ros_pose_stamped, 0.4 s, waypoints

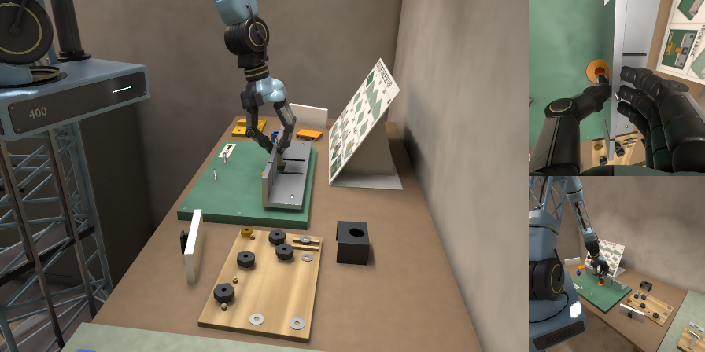R 435 405 114, 26 8 -96, 89 37 27, 6, tips 0 -19 176, 30 11 177, 0 10 177, -30 11 176. Base. Camera 943 -490 518, -47 77 -44, 86 52 -1
pose: {position: {x: 0.4346, y: 0.4051, z: 0.1135}, orientation: {x: 0.550, y: 0.824, z: 0.107, w: 0.083}}
gripper: {position: 0.0065}
thumb: {thumb_x: 0.0000, thumb_y: -0.0193, thumb_z: 0.1756}
index: {index_x: 0.0303, index_y: 0.0109, index_z: 0.1766}
middle: {middle_x: 0.0000, middle_y: 0.0105, middle_z: 0.1767}
ring: {ring_x: -0.0303, ring_y: 0.0109, ring_z: 0.1760}
base: {forward: 0.0000, left: 0.0000, turn_left: 0.000}

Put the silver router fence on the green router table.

pose: {position: {x: 0.4339, y: 0.4050, z: 0.1063}, orientation: {x: 0.550, y: 0.824, z: 0.111, w: 0.085}}
gripper: {position: 0.0000}
thumb: {thumb_x: 0.0000, thumb_y: 0.0067, thumb_z: 0.1636}
index: {index_x: 0.0303, index_y: -0.0030, index_z: 0.1699}
middle: {middle_x: 0.0000, middle_y: -0.0078, middle_z: 0.1671}
ring: {ring_x: -0.0303, ring_y: -0.0024, ring_z: 0.1698}
base: {forward: -0.0001, left: 0.0000, turn_left: 0.000}
